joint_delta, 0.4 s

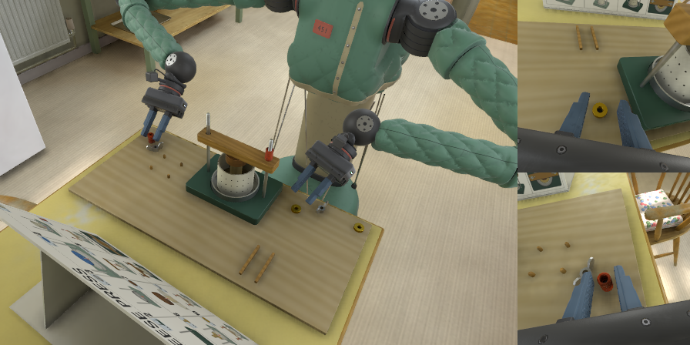R joints 59 70 -73 134 -155 62 69, 694 -289 39, 80 10 -60, 13 -99 0, 29. L joints 66 60 -78 137 -152 65 66, 674 165 63, 76 -27 -60, -33 -94 0, 38. Torso joints 550. Base. Camera 1281 327 704, -65 -31 -69, -50 86 9

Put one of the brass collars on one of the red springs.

R500500500500500500500483 B500500500
